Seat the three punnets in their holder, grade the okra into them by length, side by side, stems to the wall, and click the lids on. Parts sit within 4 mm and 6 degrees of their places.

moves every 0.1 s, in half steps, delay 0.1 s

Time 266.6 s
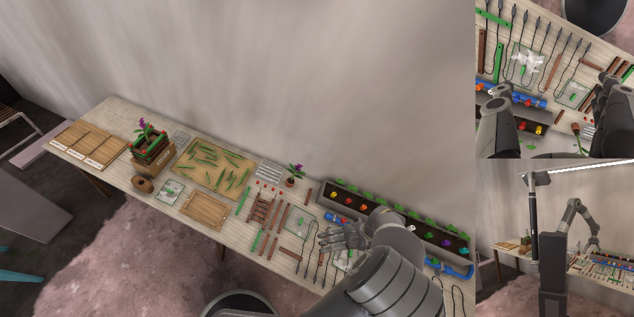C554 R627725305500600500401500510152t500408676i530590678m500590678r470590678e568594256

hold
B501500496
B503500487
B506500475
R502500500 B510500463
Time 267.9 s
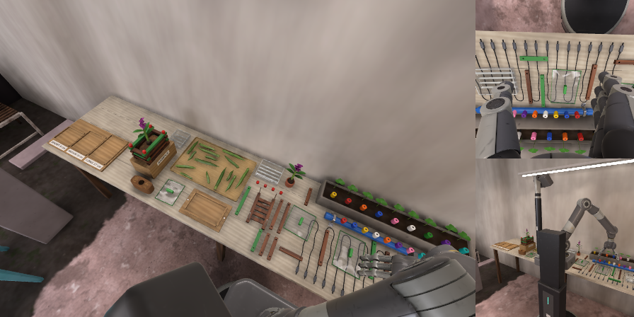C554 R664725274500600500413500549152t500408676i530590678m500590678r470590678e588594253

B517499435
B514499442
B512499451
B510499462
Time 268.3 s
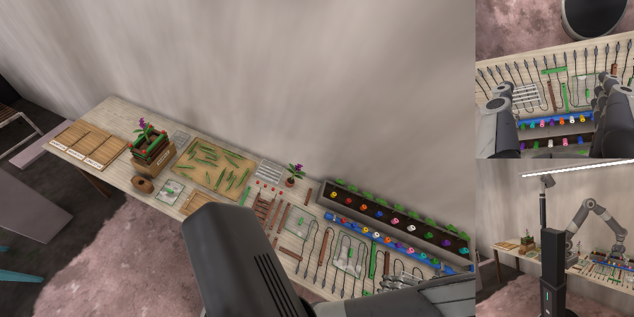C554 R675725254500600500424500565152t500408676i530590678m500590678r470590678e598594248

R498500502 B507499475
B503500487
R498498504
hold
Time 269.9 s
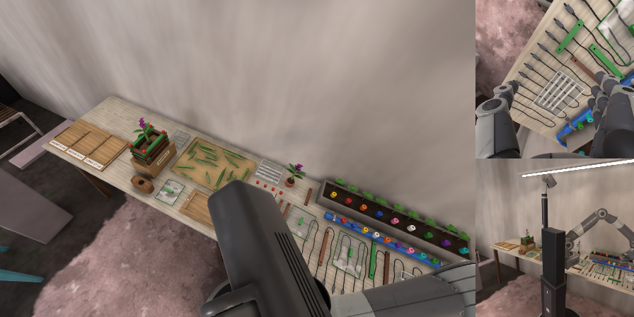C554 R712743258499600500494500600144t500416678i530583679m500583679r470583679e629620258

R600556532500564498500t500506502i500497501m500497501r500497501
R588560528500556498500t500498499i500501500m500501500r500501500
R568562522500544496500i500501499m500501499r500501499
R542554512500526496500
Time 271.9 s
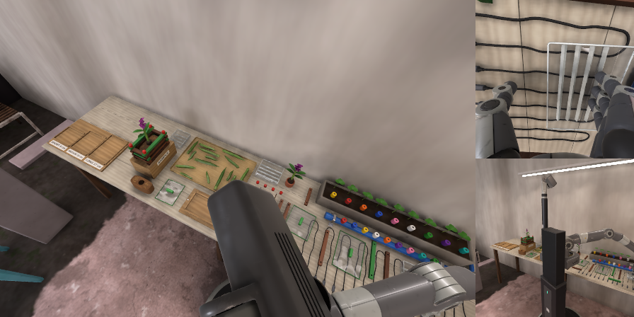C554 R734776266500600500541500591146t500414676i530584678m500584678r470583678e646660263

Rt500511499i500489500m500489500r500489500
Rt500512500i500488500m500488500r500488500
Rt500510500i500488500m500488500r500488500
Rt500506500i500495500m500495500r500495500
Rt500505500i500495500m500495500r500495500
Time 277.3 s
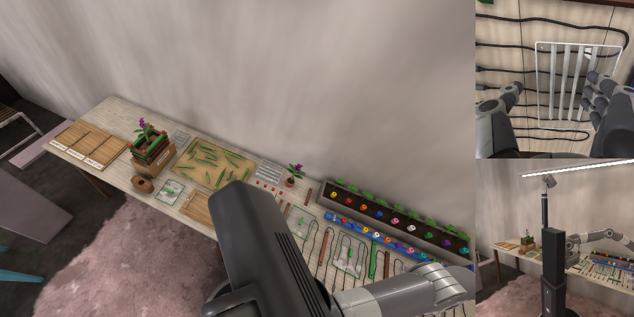C554 R734773266500600500541500591118t500426677i530567678m500567678r470567679e646657264

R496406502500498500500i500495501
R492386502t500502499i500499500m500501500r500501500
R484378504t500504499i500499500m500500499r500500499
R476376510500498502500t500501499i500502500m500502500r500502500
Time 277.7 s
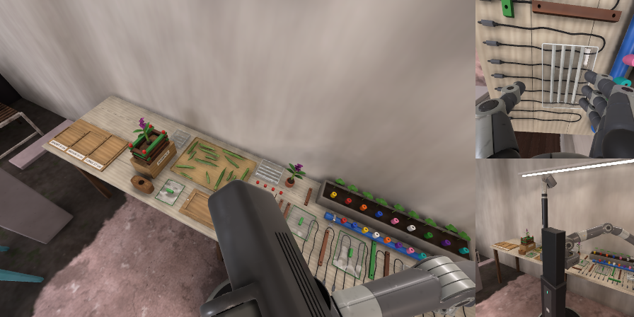C554 R732751267501600500540499592111t500430677i530564679m500565678r470565679e640641265

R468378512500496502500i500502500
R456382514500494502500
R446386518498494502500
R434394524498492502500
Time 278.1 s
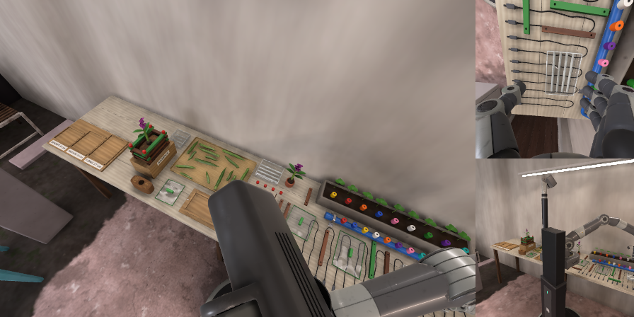C554 R724725269501600501537499593111t500431676i530566679m500566678r470566678e628621266

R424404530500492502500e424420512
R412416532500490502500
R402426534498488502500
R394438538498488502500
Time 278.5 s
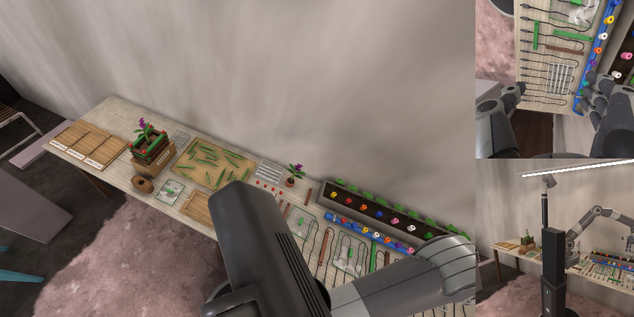C554 R709707275501600501531499595111t500431676i530566679m500566678r470566678e615607267

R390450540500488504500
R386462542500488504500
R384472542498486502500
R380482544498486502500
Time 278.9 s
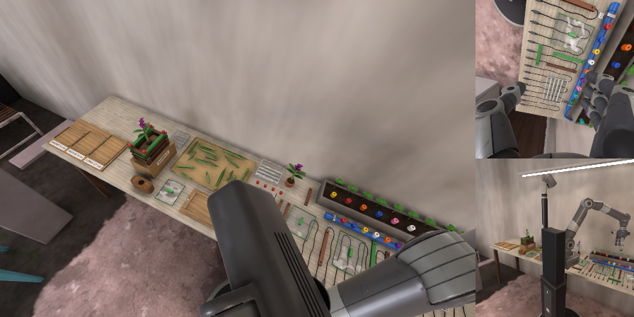C554 R685695283501600501522499597111t500431676i530566679m500566678r470566678e593593263

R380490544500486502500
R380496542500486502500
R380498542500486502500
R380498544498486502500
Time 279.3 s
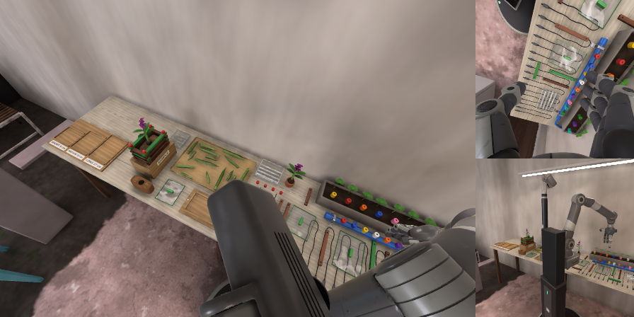C554 R659693292501600500512499599111t500431676i530566679m500566678r470566678e575585255

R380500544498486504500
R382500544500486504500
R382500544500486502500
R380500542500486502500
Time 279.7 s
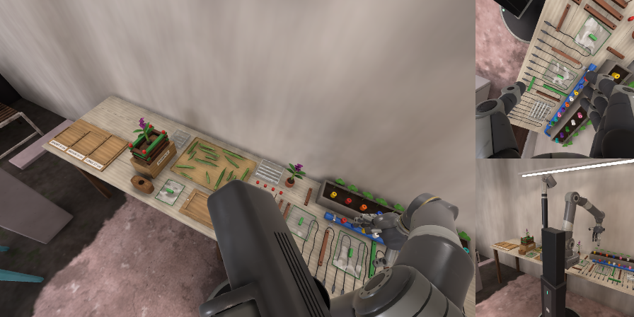C554 R632693301501600500501500600111t500431676i530566679m500566678r470566678e562582245

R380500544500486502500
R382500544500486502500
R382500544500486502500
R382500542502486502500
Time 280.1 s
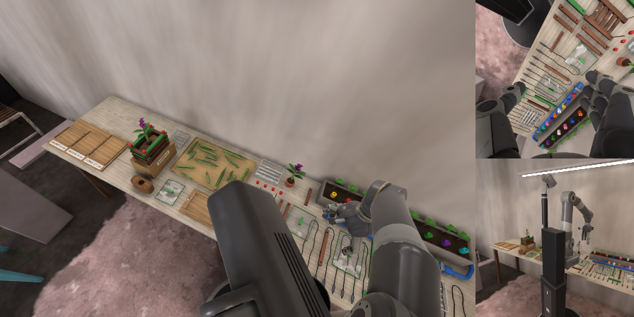C554 R602693312501600500489501599111t500431676i530566679m500566678r470566678e553581236

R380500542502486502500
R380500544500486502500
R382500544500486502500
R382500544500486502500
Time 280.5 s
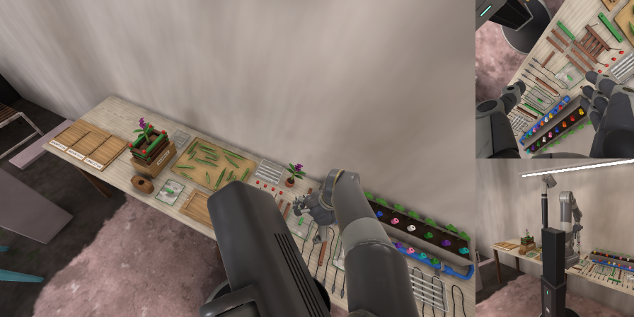C554 R576693321501600500478501598111t500431676i530566679m500566678r470566678e551581235

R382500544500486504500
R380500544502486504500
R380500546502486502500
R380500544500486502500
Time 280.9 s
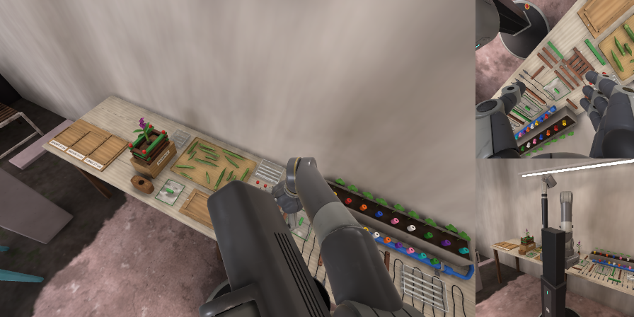C554 R553693328501600500469501595111t500431676i530566679m500566678r470566678e551581239

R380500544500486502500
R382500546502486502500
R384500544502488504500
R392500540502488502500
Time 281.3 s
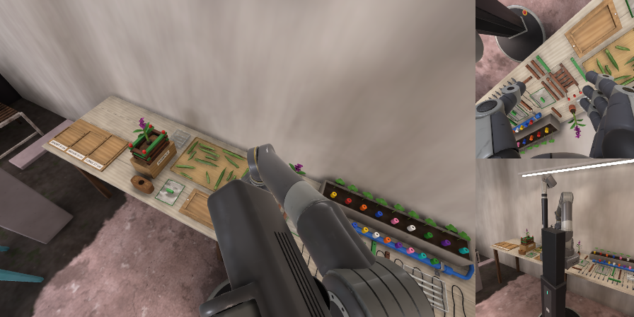C554 R523693339501600500458501591111t500431676i530566679m500566678r470566678e551583256

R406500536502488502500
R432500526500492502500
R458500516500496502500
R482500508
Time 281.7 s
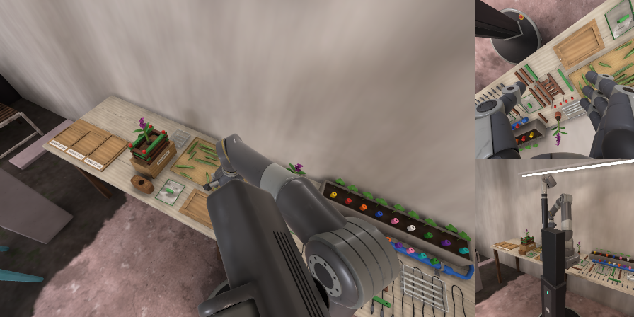C554 R504693345501600499452501587111t500431676i530566679m500566678r470566678e549585267

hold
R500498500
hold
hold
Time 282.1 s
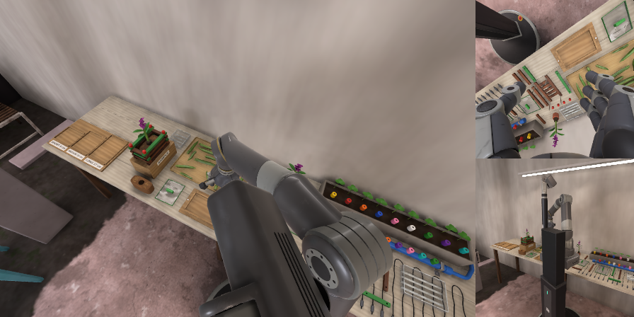C554 R503693346500600500451500587111t500431676i530566679m500566678r470566678e549585268

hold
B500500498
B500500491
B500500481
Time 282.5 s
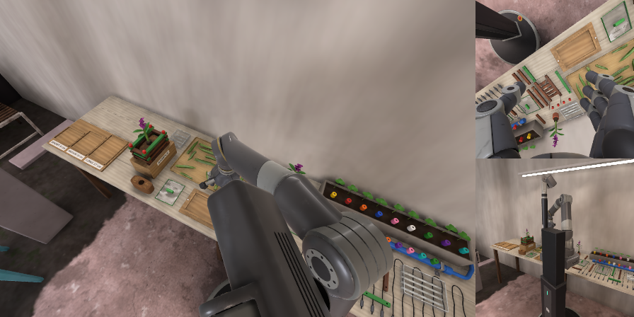C554 R503693346500600500452500588111t500431676i530566679m500566678r470566678e549585267

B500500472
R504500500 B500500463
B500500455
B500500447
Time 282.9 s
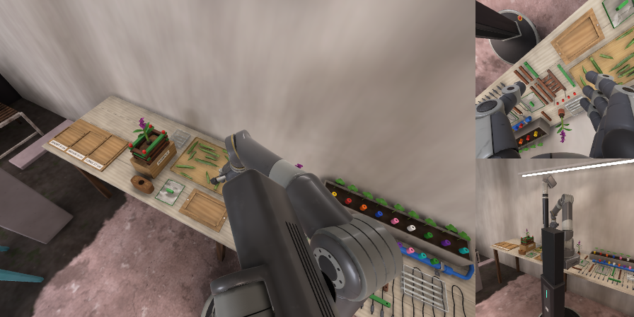C554 R515693349500600500460500592111t500431676i530566679m500566678r470566678e552585267

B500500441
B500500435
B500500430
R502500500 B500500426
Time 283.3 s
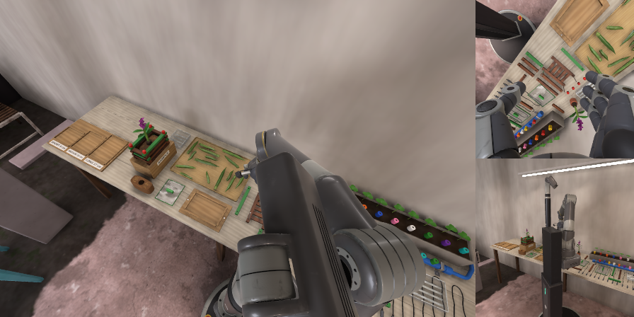C554 R538693353500600500478500598111t500431676i530566679m500566678r470566678e559585265

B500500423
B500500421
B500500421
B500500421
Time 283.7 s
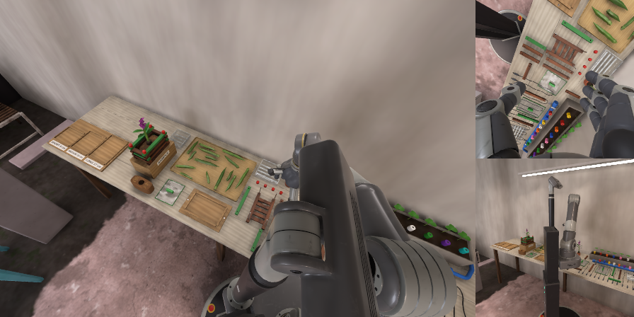C554 R568693350500600500502500600111t500431676i530566679m500566678r470566678e567585260

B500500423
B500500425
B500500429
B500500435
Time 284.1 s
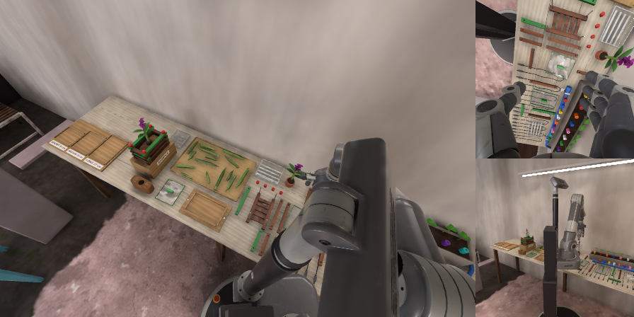C554 R599693340500600500528500596111t500431676i530566679m500566678r470566678e576585252

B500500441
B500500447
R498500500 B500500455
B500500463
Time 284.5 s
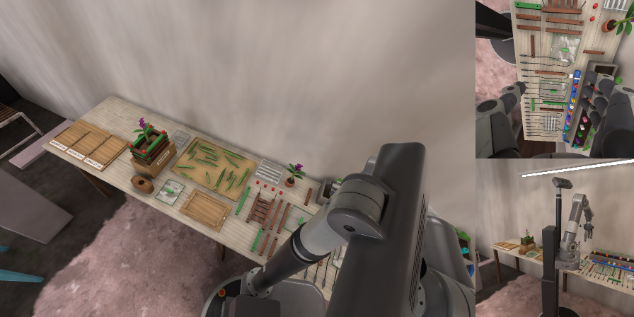C554 R615693330500600500542500591111t500431676i530566679m500566678r470566678e578585247

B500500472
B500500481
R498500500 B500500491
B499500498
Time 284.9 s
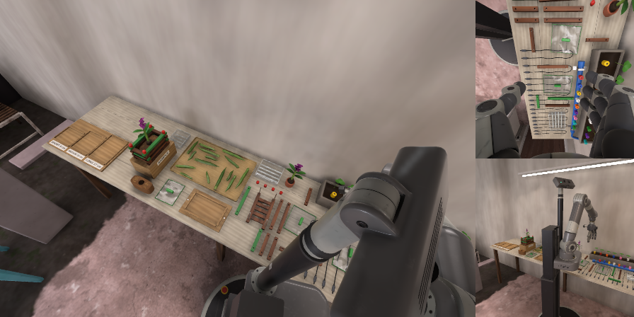C554 R623693324500600500549500587111t500431676i530566679m500566678r470566678e580585244

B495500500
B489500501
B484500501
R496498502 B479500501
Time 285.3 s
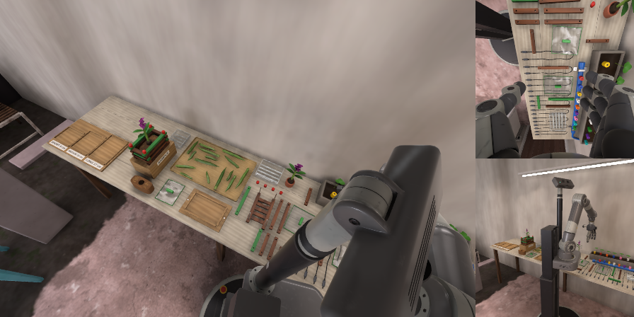C554 R618693325500600500549500587111t500431676i530566679m500566678r470566678e576585245

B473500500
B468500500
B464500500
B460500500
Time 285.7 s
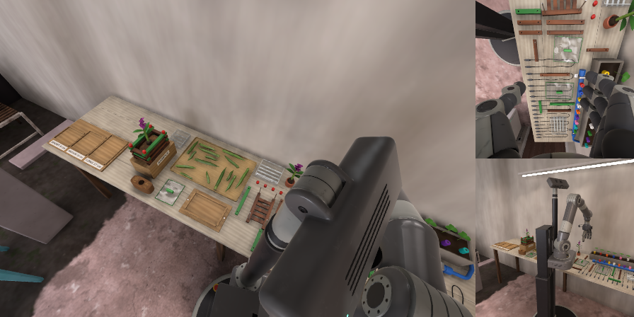C554 R607693328500600500549500587111t500431676i530566679m500566678r470566678e566585247

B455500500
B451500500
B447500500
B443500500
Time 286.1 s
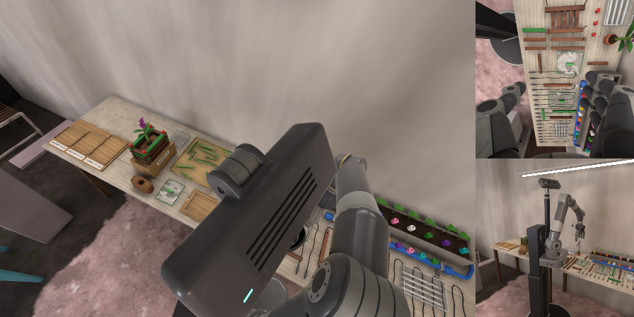C554 R584693333500600500549500587111t500431676i530566679m500566678r470566678e541585253

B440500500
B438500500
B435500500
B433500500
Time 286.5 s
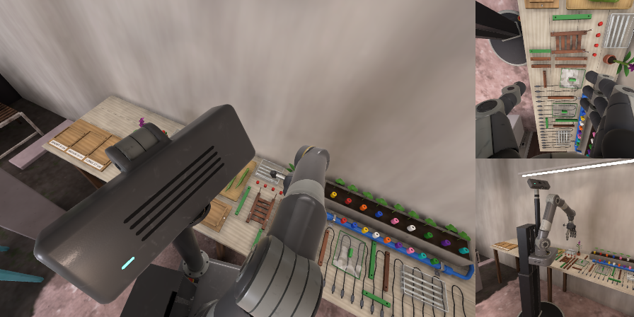C554 R561693338500600500549500587111t500431676i530566679m500566678r470566678e522585257

B431500500
B429500500
B428500500
B427500500
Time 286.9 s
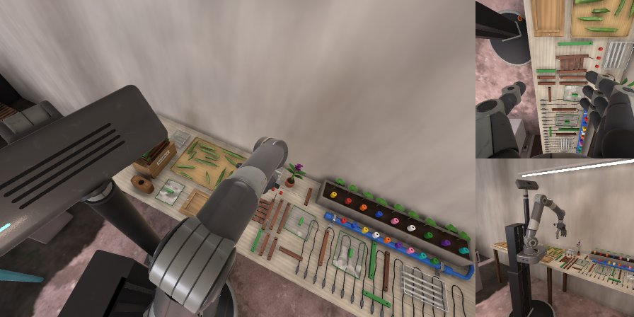C554 R530693345500600500549500587111t500431676i530566679m500566678r470566678e492585264

B427500500
B427500500
B428500500
B428500500
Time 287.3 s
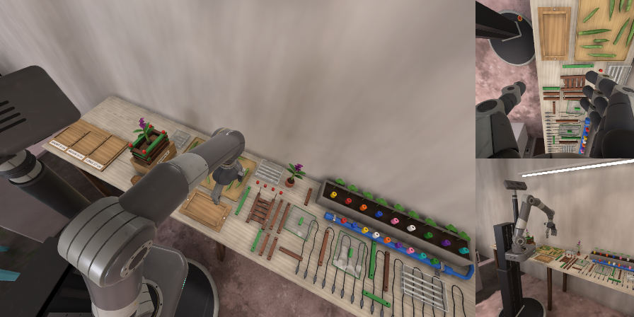C554 R495693353500600500549500587111t500431676i530566679m500566678r470566678e452585273

B430500500
B431500500
B434500500
B436500500
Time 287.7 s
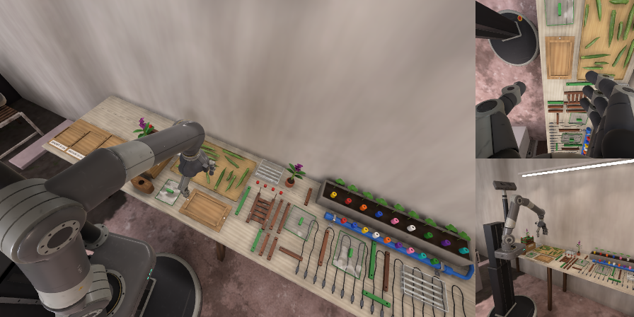C554 R468693359500600500549500587111t500431676i530566679m500566678r470566678e429585278

B438500500
B441500500
B445500500
B449500500
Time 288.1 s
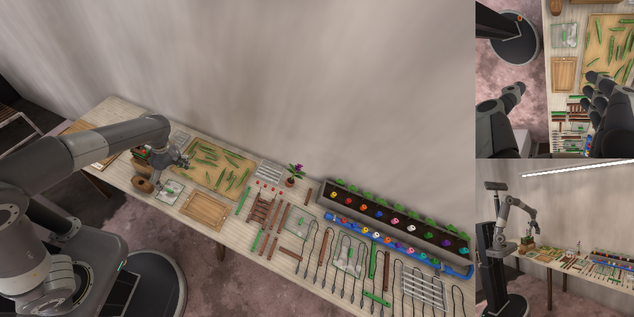C554 R442693365500600500549500587111t500431676i530566679m500566678r470566678e402585284

B452500500
B456500500
B461500500
B466500500
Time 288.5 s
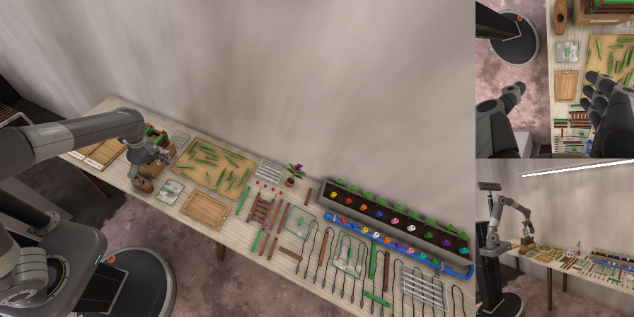C554 R421693370500600500549500587111t500431676i530566679m500566678r470566678e381585289

B471500500
B476500500
B480500500
B486500500
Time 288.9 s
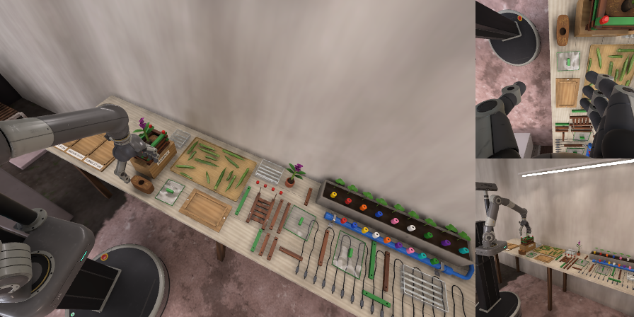C554 R409693373500600500549500587111t500431676i530566679m500566678r470566678e366585292

B491500500
hold
B499500507
B500500519
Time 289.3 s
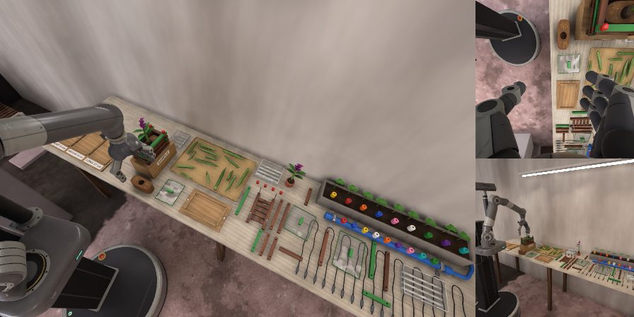C554 R406693373500600500549500587111t500431676i530566679m500566678r470566678e364585293

B500500534
R496500502500498500500 B500500547
B500500558
B500500566
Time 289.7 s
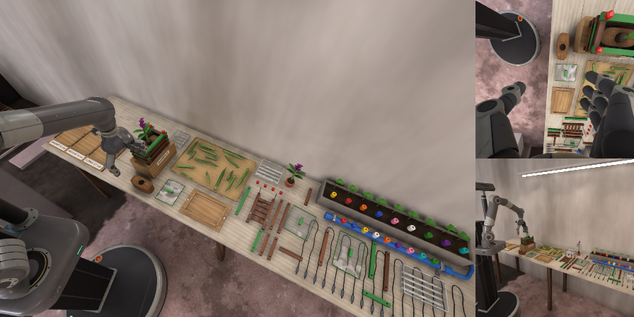C554 R394693382500600500538500593111t500431676i530566679m500566678r470566678e362585296

B500500570
B500500571
B500500569
B500500564
